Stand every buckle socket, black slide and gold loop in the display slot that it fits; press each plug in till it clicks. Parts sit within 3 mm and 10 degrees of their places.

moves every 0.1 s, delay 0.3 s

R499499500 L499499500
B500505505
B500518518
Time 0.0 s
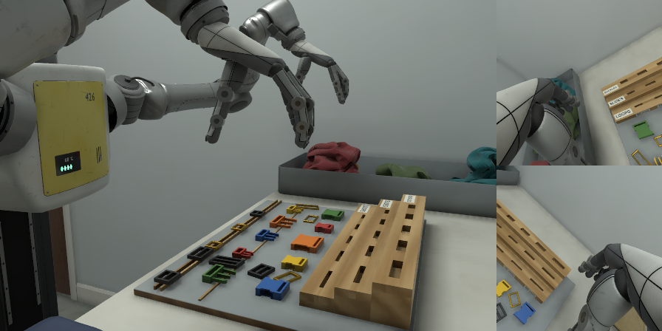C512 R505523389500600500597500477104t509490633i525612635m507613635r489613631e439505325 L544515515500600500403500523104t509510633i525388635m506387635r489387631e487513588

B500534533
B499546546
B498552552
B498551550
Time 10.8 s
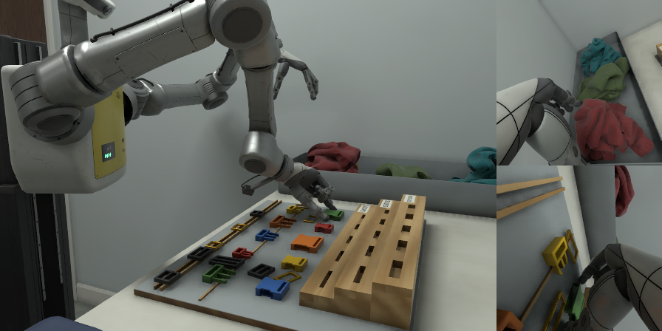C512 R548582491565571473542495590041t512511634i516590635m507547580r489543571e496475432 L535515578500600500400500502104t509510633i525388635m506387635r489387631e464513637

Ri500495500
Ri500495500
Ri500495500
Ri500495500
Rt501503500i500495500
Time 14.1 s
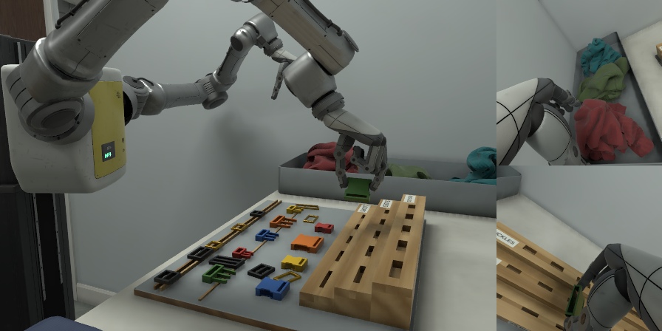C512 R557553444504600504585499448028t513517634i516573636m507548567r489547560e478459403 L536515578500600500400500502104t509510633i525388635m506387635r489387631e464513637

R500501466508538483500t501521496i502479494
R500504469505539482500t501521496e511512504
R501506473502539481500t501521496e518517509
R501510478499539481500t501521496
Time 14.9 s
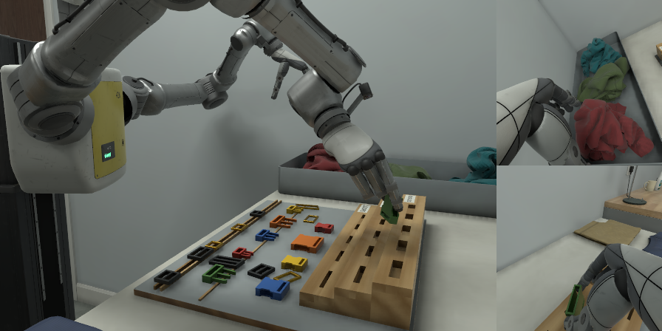C512 R561554414556583496490502400027t513518634i516573636m507548567r489547560e480466398 L536515577500600500400500502104t509510633i525388635m506387635r489387631e464513637

Rt500518497i503482495
R499501499t499511498i502488497
R499499500500500500500t499509499i502490498
R499500500t499509499
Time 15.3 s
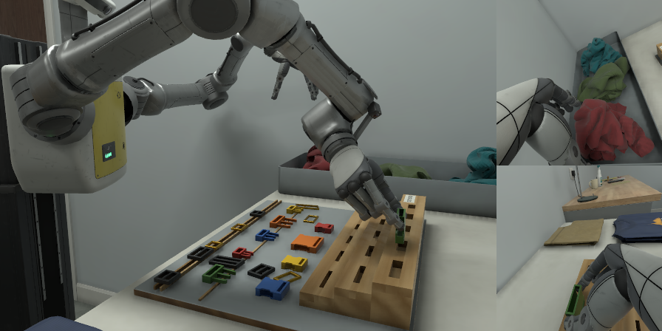C512 R562560410564571471456502410027t513518634i516573636m507548567r489547560e489474407 L536515578500600500400500502104t509510633i525388635m506387635r489387631e464513637

R500500499500501502500t499510499
R502500496501501506500t499511499i501491498
R502500496502501506500t499511499
R501501497t499511499
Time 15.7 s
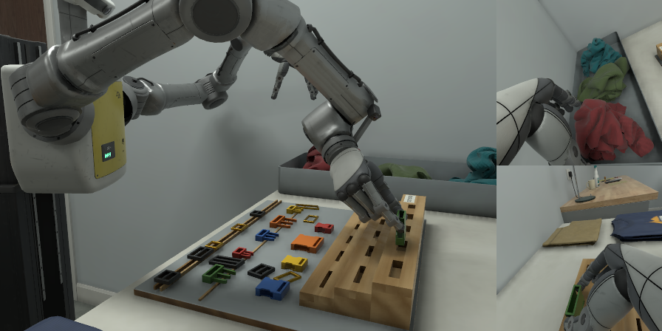C512 R562560410564570470455502411028t513517634i516573636m507548567r489547560e489475407 L535515578500600500400500502104t509510633i525388635m506387635r489387631e464513637

R499502499t499511499
R499504500t499511499
R499507500t499511499
R499509499t499511499
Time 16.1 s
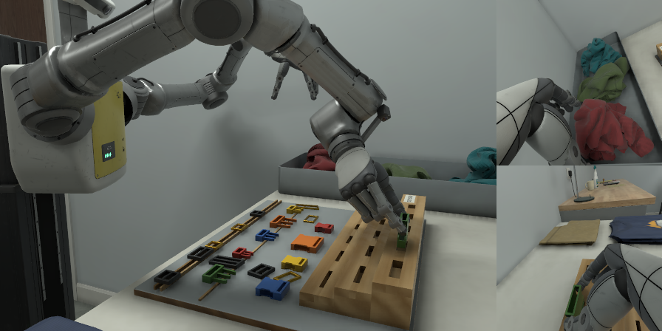C512 R563561409559575470454501411028t513517634i516573636m507548567r489547560e490476407 L536515578500600500400500502104t509510633i525388635m506387635r489387631e464513637

R499508499t499510499
Rt499510499
Rt499510499
Rt499513498i501488497
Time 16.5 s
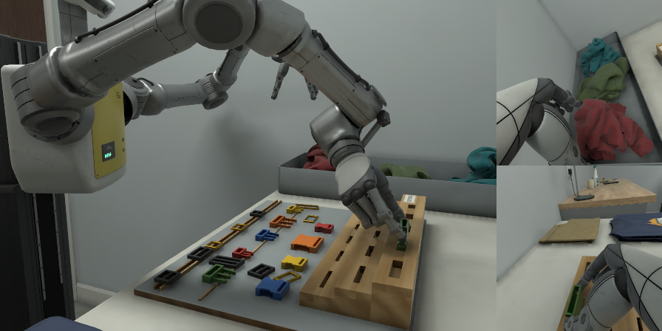C512 R563564409559575470454501411028t513517634i516573636m507548567r489547560e491477407 L536515578500600500400500502104t509510633i525388635m506387635r489387631e464513637

Rt500515497i502486496
Rt500507499i501493498
Rt500499500i501500500
Ri500501500
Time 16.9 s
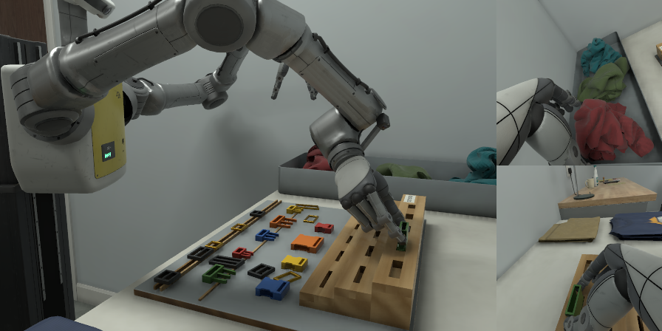C512 R563565409559575470454501411028t513517634i516573636m507548567r489547560e491478407 L535515578500600500400500502104t509510633i525388635m506387635r489387631e464513637

Rt500499500
Rt500499500i500501500
Rt500499500i500501500
Rt499495500i500505500m500500501
Rt499493500i500512500m500499506r500498505
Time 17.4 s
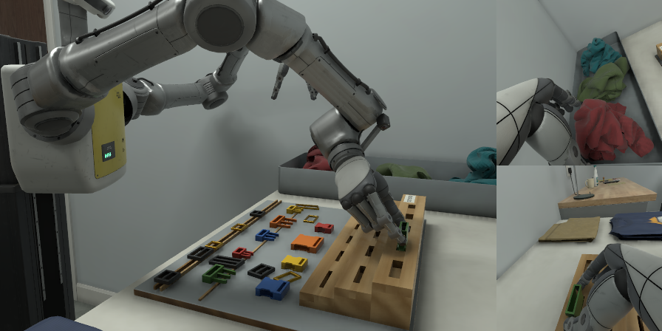C512 R563565409559575470454501411030t513516634i517575636m507548567r489547560e491478407 L536515578500600500400500502104t509510633i525388635m506387635r489387631e464513637

Ri500513500m500498508
Rt500497500i500509500m500498508r500499506
Rt500501500i500503500m500500506r500499506
Rm500501505r500499505
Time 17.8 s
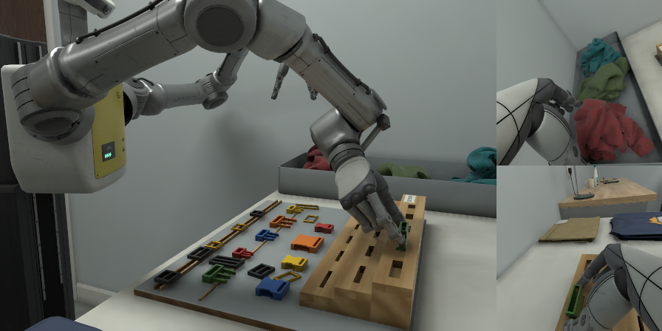C512 R563565409559575470454501411037t512511634i517581636m507548569r489546561e491478407 L536515578500600500400500502104t509510633i525388635m506387635r489387631e464513637

Rt501503500r500499504
R498498500t501503500
R495495501
R491490503
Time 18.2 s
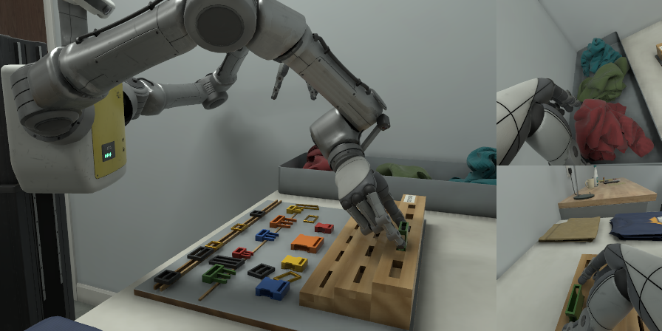C512 R563565409559575470454501411042t512510634i517589636m507547578r489544569e491478407 L536515578500600500400500502104t509510633i525388635m506387635r489387631e464513637

R487482503
R483474502
R473472499503500507500
R461476496508500517500
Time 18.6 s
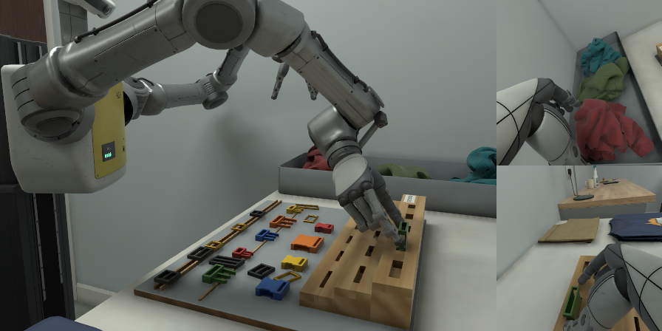C512 R561563410559575470454501411040t512512634i517589636m507547580r489544571e490476407 L536515578500600500400500502104t509510633i525388635m506387635r489387631e464513637

R451484494512500524500e475484473
R446492494512500526500
R443499494512500525500
R442503495511500524500
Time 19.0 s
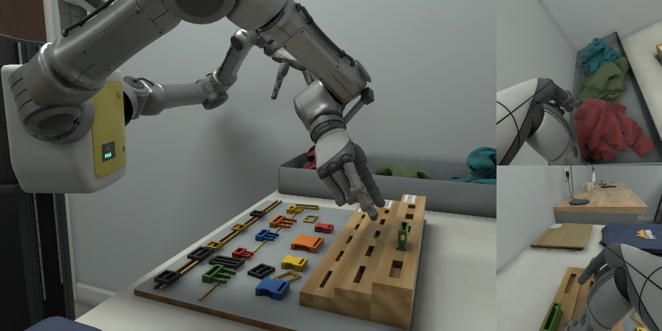C512 R550553410551582474454500411040t512512634i517589636m507547580r489544571e482468400 L536515578500600500400500502104t509510633i525388635m506387635r489387631e464513637

R442507495511500524500
R442510495511500523500
R442513495511500523500e484509478
R442515495510501523500e487511481
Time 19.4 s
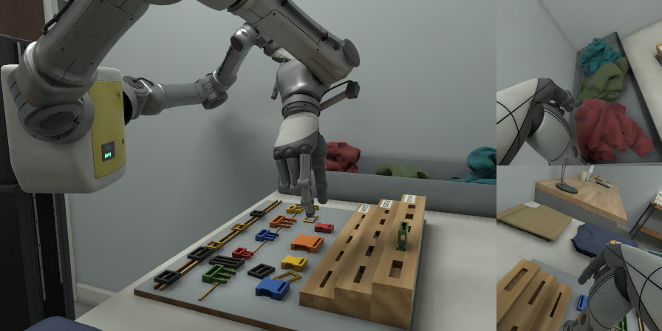C512 R526552408519597489455498411040t512512634i517589636m507547580r489544571e472465387 L536515578500600500400500502104t509510633i525388635m506387635r489387631e464513637

R444518495511501524500e490515482
R445521495512500525500e492519482
R448525495513500527500e498523485
R453529495513500529500e506528490
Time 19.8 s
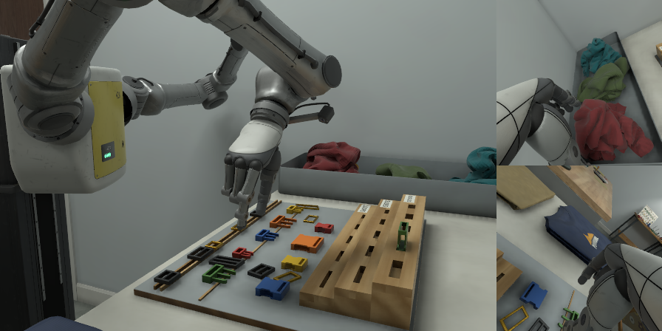C512 R500557406487599503456497410040t512512634i517589636m507547580r489544571e464468377 L535515577500600500400500502104t509510633i525388635m506387635r489387631e464513637

R464529496512500527500e512529495
R477526497510500521500e515526500
R489518499507500513500
R495508500
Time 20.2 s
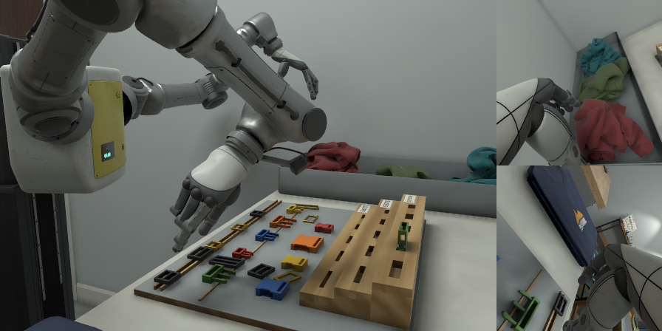C512 R478567405452585519458496410040t512512634i517589636m507547580r489544571e462477370 L535515577500600500400500502104t509510633i525388635m506387635r489387631e464513637

R498501500501500501500
hold
hold
R500509500t500501500i500497500
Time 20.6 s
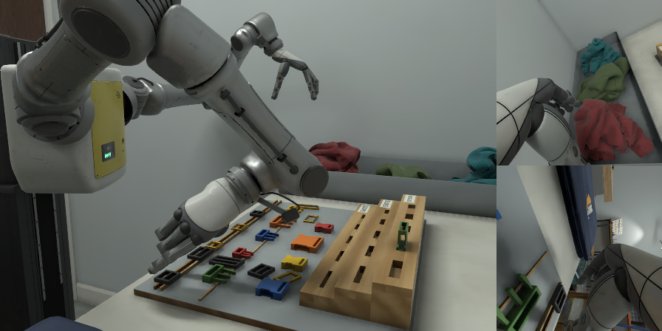C512 R471574404434571526459496409040t512512634i517589636m507547580r489544571e466484370 L536515577500600500400500502104t509510633i525388635m506387635r489387631e464513637

R499517500t501503500i500496500
R499517500i500496500
R499512499i500497500
Rt500502500
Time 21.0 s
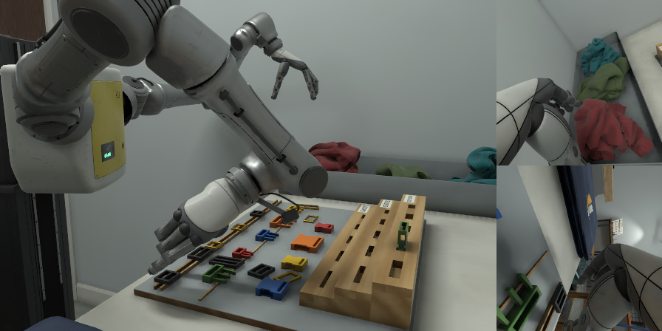C512 R471576404434571527459496409039t512513634i517588636m507547580r489544571e467485370 L535515577500600500400500502104t509510633i525388635m506387635r489387631e464513637

R499501500t500502500
Rt501503500
Rt500501500i500496499
Rt500504500i500492499m500500498r500500498
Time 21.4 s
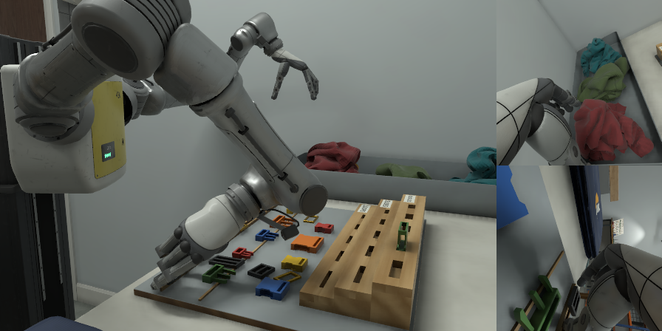C512 R471581404434570527459496409035t513515634i517584636m507547580r489544571e469488371 L536515577500600500400500502104t509510633i525388635m506387635r489387631e464513637

Rt500505500i500491499m500500496r500500497
Rt500506499i500493499r500500497
Rt500507499i500494499m500500497r500500497
Rt500506499i500495499m500500497r500500497
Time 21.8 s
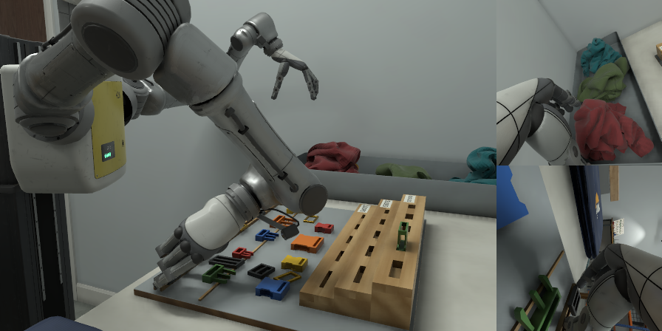C512 R471581404434571527459496409029t513518634i517579635m507547579r489544570e469488371 L536515577500600500400500502104t509510633i525388635m506387635r489387631e464513637

R499496500t500505500m500500497r500500497
R500492501t500504500i501496500m500500497r500500497
R505484503499500499500t499502500i500498500m500500497r500501498
R512476507498500497500m500500499
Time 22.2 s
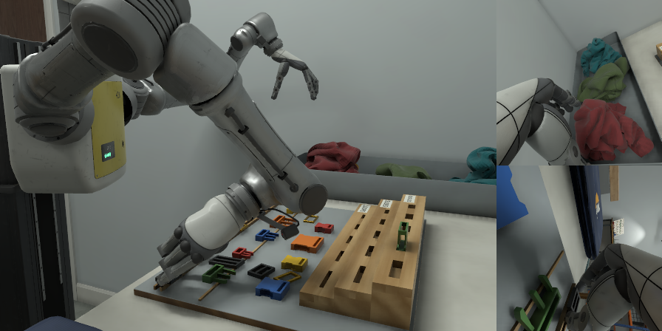C512 R471581404434571527459496409020t514524633i517572634m507547574r489544566e469488371 L536515577500600500400500502104t509510633i525388635m506387635r489387631e464513637

R525469514494500488500t500502500i500497500r500501500e502477511
R536466520491500479500t500503500m500500501r500500501e504470517
R544469525489499475500t500503500m500500501e509471523
R548475527489499476500t500504500i500496500e516477529
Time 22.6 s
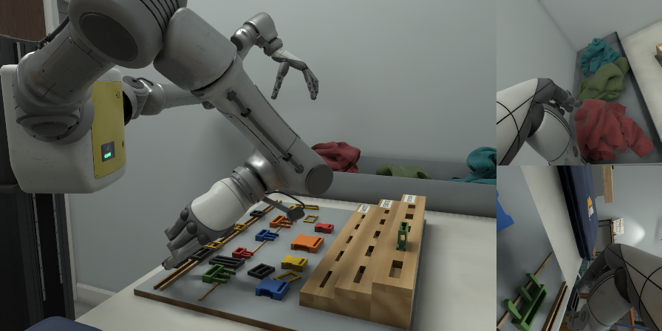C512 R475574406437574525458495409019t514524634i517572635m507547572r489545564e468485371 L536515577500600500400500502104t509510633i525388635m506387635r489387631e464513637

R551480528490500478500m500500501e521483533
R553483528491500479500t500504499i500495499r500500501e523486536
R553487529492500480500t500505499i500494499e524489538
R553490529492500480500t500506499i501493499e525493541
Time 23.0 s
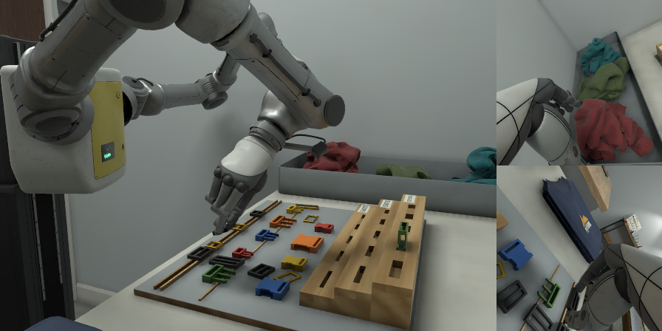C512 R495562417467594512458496410019t514525634i516572635m507547572r489545565e471473380 L535515578500600500400500502104t509510633i525388635m506387635r489387631e464513637

R553493529491500480500t500507499r500500499e524496543
R553495528491500480500t500508499i501492498m500501499e524500545
R554498528491500479500t500509499m500501498r500501498e523503546
R554501528491500478500t500508499i501491498r500501498e523507548
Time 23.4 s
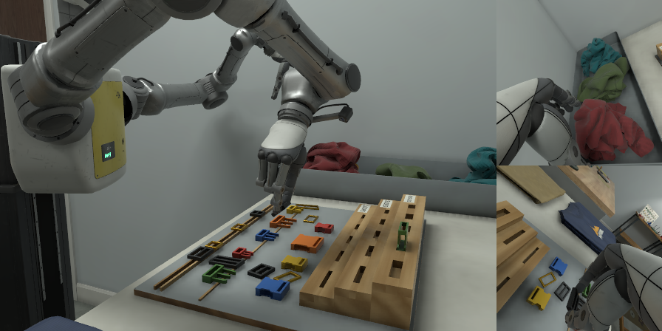C512 R519558429495600500457498410018t514525634i516571636m507547573r489545565e480468396 L536515577500600500400500502104t509510633i525388635m506387635r489387631e464513637

R553505528490500477500t500509498i501492498m500500498e522511551
R551509527489500476500t500508498
R548515526488500473500t500508498r500500499
R542521523487500472500t500508499
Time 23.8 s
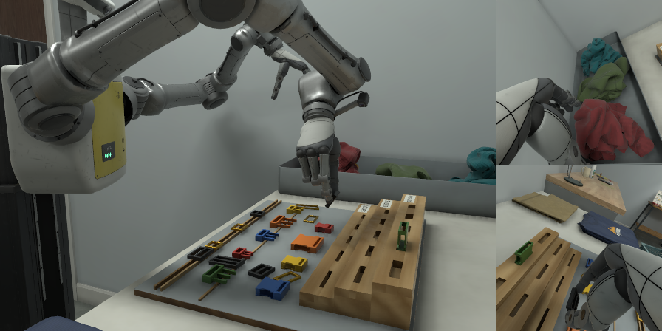C512 R544557441524596487456499410018t514525634i516571636m507548571r489546563e489469416 L536515578500600500400500502104t509510633i525388635m506387635r489387631e464513637

R529525516490500477500t500508499
R516524508493500485500t500509499
R506515501497499492500t500509498
R500505499499499497500t500509498
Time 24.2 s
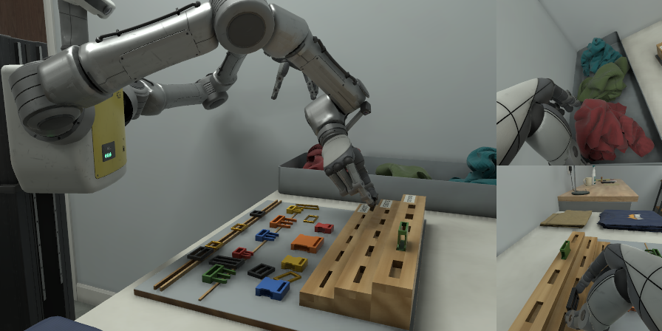C512 R564563452556578472455500411018t514525634i516570636m507548570r489546562e497477438 L536515578500600500400500502104t509510633i525388635m506387635r489387631e464513637

R498500498t500507498i501493498
Rt500505499i501495499m500500501r500500501
Rt500505499m500500502r500499502
Rt500506499m500500503
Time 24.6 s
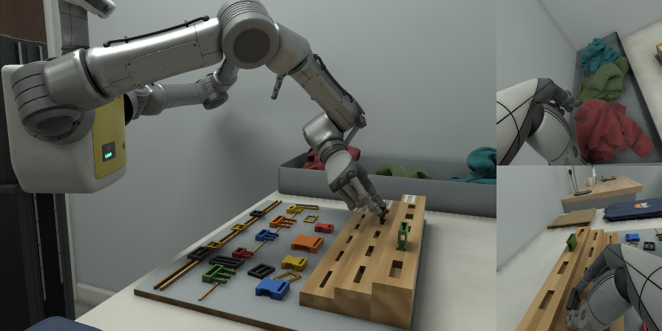C512 R567568453564570469455502411018t514525634i516571636m507548570r489546562e499483445 L536515577500600500400500502104t509510633i525388635m506387635r489387631e464513637

R499500498t500506499r500499502
R499500497t499506499
R499500498t499506499
Rt499506499
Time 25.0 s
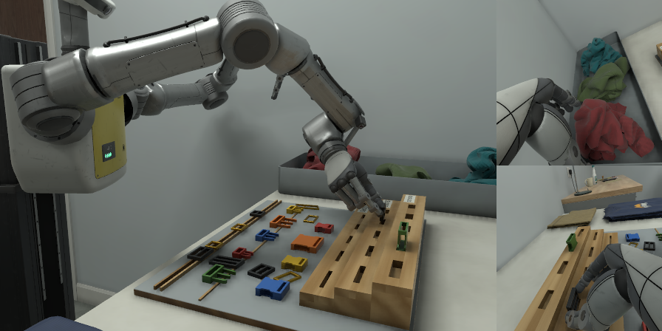C512 R567568453564571469455501411019t514525634i517571636m507548572r489545564e499483445 L536515578500600500400500502104t509510633i525388635m506387635r489387631e464513637

Rt499506499
Rt499506499
Rt499506499
R499500499500501501500t499505499
R499501500t499505499
R499504500t499506499
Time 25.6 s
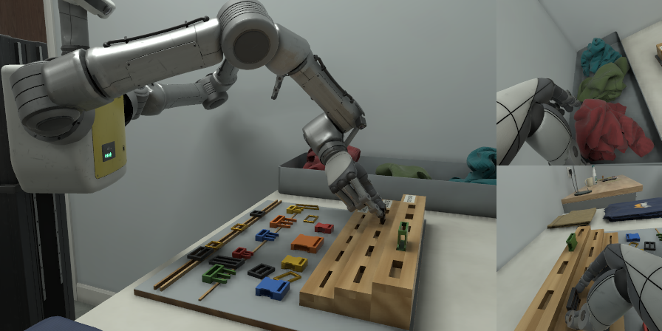C512 R567568453564571469455501411019t514525634i517571636m507548573r489544565e499483445 L536515578500600500400500502104t509510633i525388635m506387635r489387631e464513637

R499506499t499506499
R499507498t499506499
R499505499t499505499
Rt499505499
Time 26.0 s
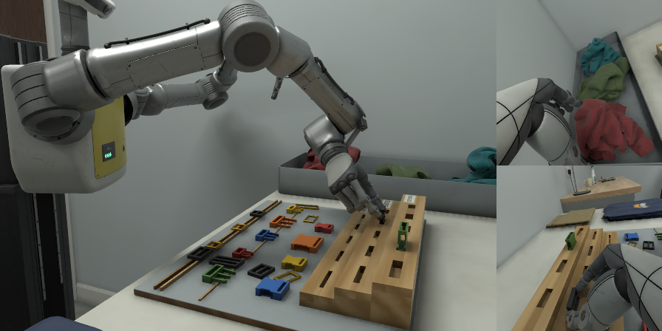C512 R567570453563571469455501411019t514525634i517571636m507548573r489544565e499484446 L536515578500600500400500502104t509510633i525388635m506387635r489387631e464513637

Rt499505499
Rt499505499
Rt499506499i500493498
Rt499503500i500497499
Rt500499500i501500500
Ri501501500
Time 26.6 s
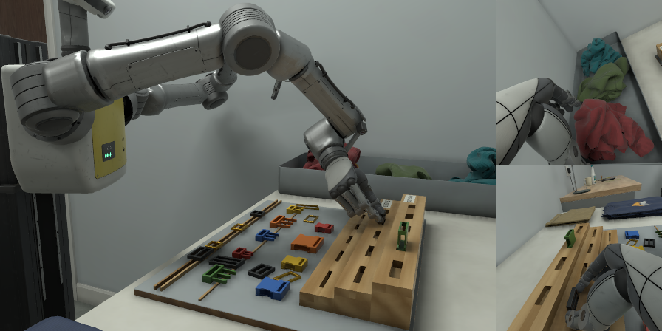C512 R567572453563571469454501411018t514525634i517571636m507548573r489544565e500486446 L535515578500600500400500502104t509510633i525388635m506387635r489387631e464513637

hold
Rt500498500i500501500
Rt500497500
Rt499493500i500505500
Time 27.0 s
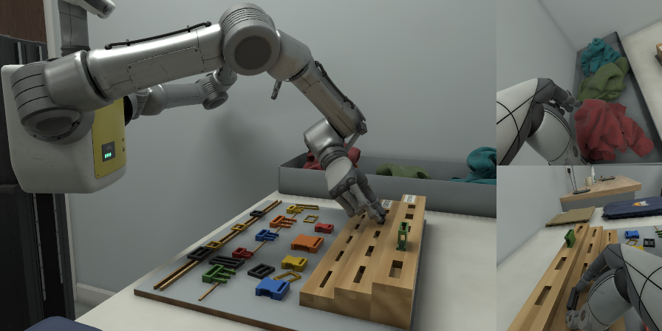C512 R567572453563571469454501411019t514525634i517573636m507548573r489544565e500486446 L535515578500600500400500502104t509510633i525388635m506387635r489387631e464513637

Rt498489500i499510500m500499503r500499503
Rt498488500i499508499m500499505r500499505
Rt498489500m499500506r500499505
Ri500501500
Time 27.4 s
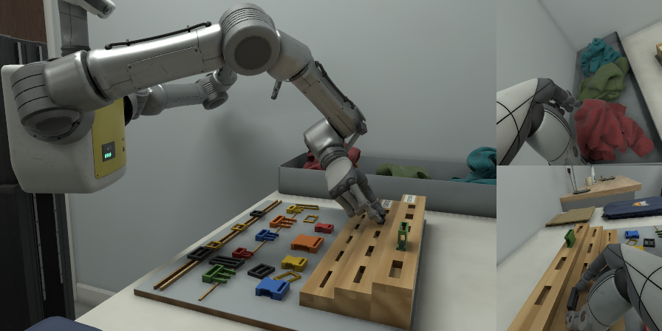C512 R567572453563571469454501411021t514524634i517575636m507548573r489544565e500486446 L536515578500600500400500502104t509510633i525388635m506387635r489387631e464513637

Rt499493500r500500502
Rt499495501m500500501
R498500500
R496497501
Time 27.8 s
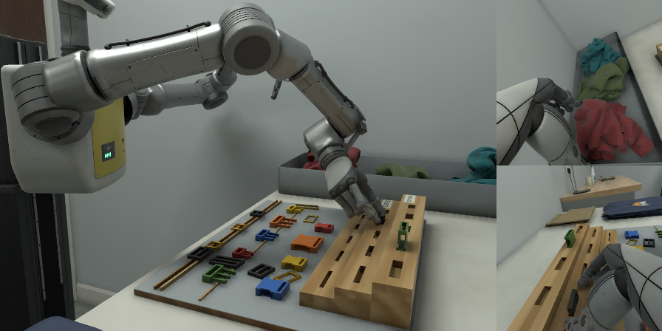C512 R567572453563571469454501411034t513515633i516583635m507547579r490543570e500486446 L535515578500600500400500502104t509510633i525388635m506387635r489387631e464513637

R491492503
R489484504501498501500t500499500
R489478503501494503500t501505500
R491479501502485508500t501507500
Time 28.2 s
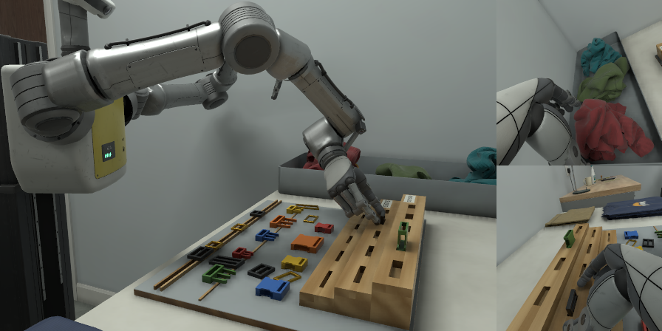C512 R566571453563571469455501411037t512512634i516583636m507547580r490543571e500485446 L536515578500600500400500502104t509510633i525388635m506387635r489387631e464513637

R492486500504472514500t501507500
R492491499504463518500
R491494500501460520500
R491496502498460520500e486484467
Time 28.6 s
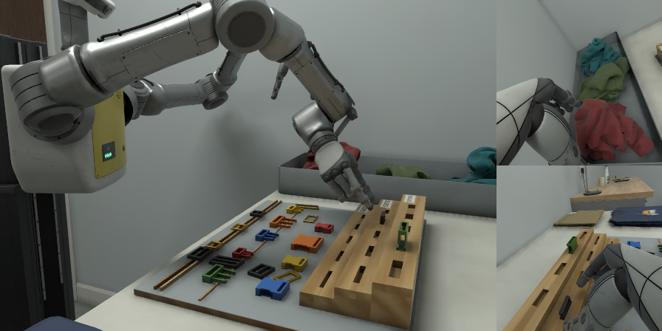C512 R563564455561577481470500405033t513516634i516583636m507547580r490543571e497476442 L535515578500600500400500502104t509510633i525388635m506387635r489387631e464513637

R491498504496461519500
R491500505493460518500
R491501505490460517500
R490502507488460516500
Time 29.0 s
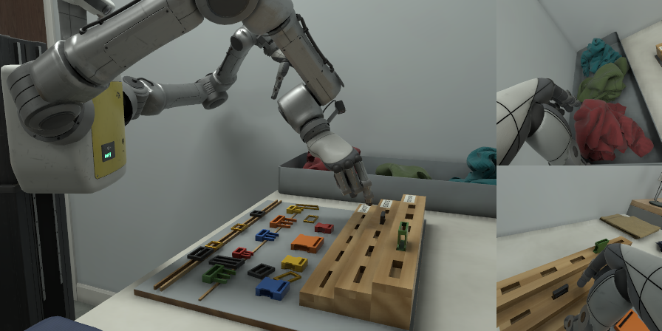C512 R558562457539592510527499404030t513519634i516583636m507547580r490543571e490466425 L535515577500600500400500502104t509510633i525388635m506387635r489387631e464513637

R488504508486460514500
R487505509483460511500e499498500
R487506509482460508500e500496506
R487507509481460506500
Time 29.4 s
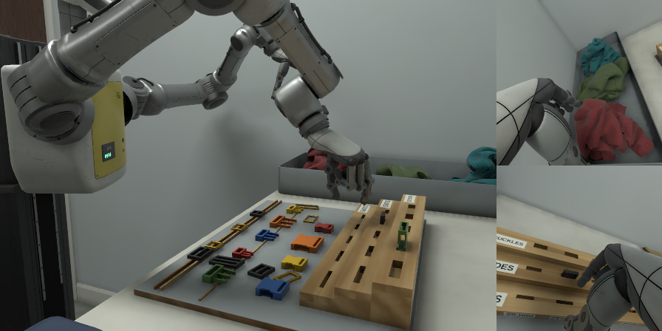C512 R553564460509599508576498435030t513519634i516583636m507547580r490543571e487464416 L536515578500600500400500502104t509510633i525388635m506387635r489387631e464513637

R486508509481461503500
R486509508481461500500
R486509508481461497500
R486510507481460494500
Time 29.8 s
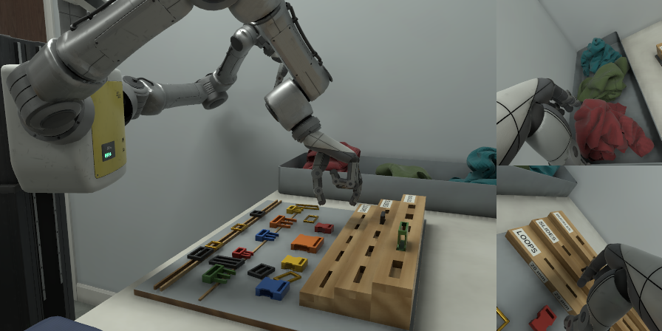C512 R548567463501598482599497489030t513519634i516583636m507547580r490543571e486462417 L535515578500600500400500502104t509510633i525388635m506387635r489387631e464513637

R486510505482461491500
R487511503484461489500
R488511502486460487500e503523468
R490511501489465487500e503537449
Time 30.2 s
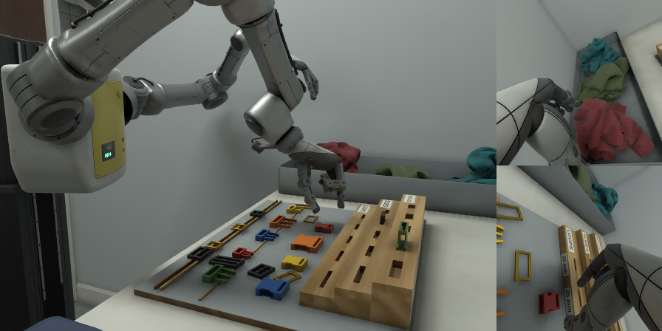C512 R543571466524589462588496547030t513519634i516583636m507547580r490543571e486460421 L536515578500600500400500502104t509510633i525388635m506387635r489387631e464513637

R494509498493474488500e500540449
R497505497496484492500e498529464
R498502499499493496500
hold
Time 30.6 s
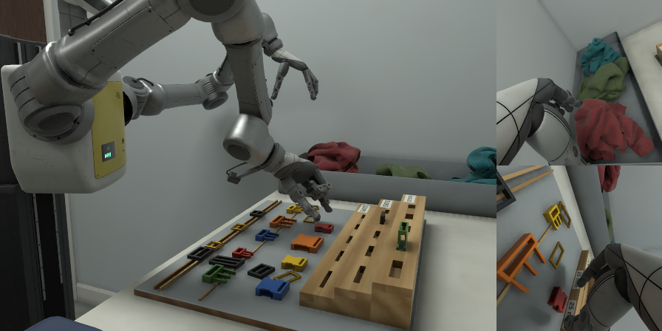C512 R540575467559574468552496586030t513519634i516583636m507547580r490543571e487467410 L536515577500600500400500502104t509510633i525388635m506387635r489387631e464513637

hold
R500499499500500500500
hold
hold
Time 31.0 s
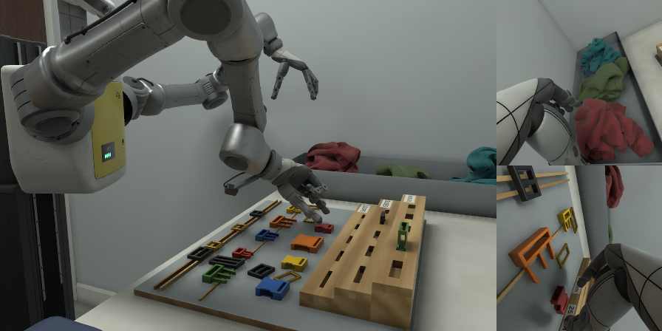C512 R540576467566570473542496590030t513519634i516583636m507547580r490543571e486475401 L535515578500600500400500502104t509510633i525388635m506387635r489387631e464513637

R499499499
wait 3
R500507500e504513496
R500515500501499500500e505524489
R500516499e505523491
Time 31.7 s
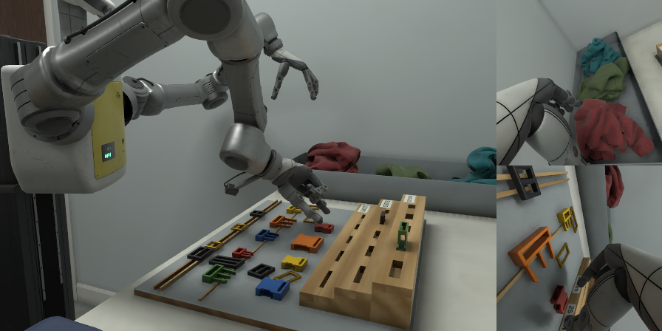C512 R540576467565570473542496591030t513519634i516583636m507547580r490543571e486474401 L536515578500600500400500502104t509510633i525388635m506387635r489387631e464513637

R499511499e504515496
R499506499
hold
hold
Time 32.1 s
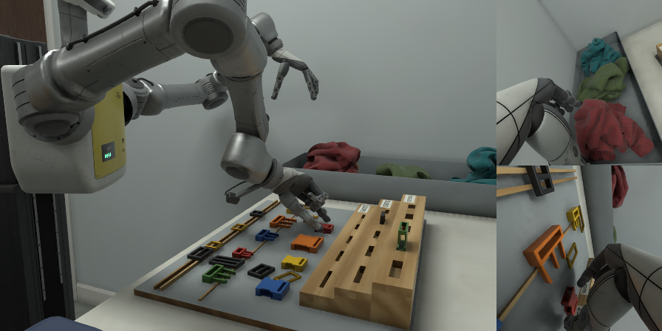C512 R541581467565571474542495591030t513519634i516583636m507547580r490543571e487481398 L536515577500600500400500502104t509510633i525388635m506387635r489387631e464513637

hold
Ri500498500
Rt501503500i500494500
hold
Rt501505500i500494500
Rt501505500i500494500
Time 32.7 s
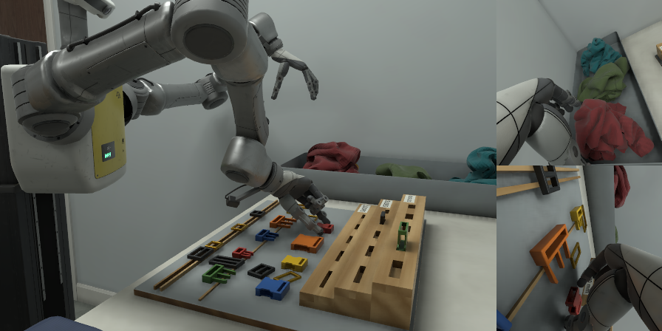C512 R541582467566571474541495591030t513519634i516583636m507547580r490543571e488483397 L536515578500600500400500502104t509510633i525388635m506387635r489387631e464513637

Rt501505500i500494500
Rt501505500i500494500
Rt501505500i500494500
Rt501506500i500494500
